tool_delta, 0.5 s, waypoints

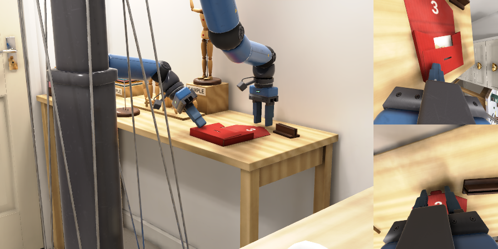R 256 446 1745, 0 100 0, 59 0 -81, 44. L 38 429 1666, 59 73 -34, 18 -53 -83, 0. Base. Camera 470, -1 25 97, 100 2 0

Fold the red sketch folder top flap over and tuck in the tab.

R503499514500500500482 L498496505501500500500 B500500500
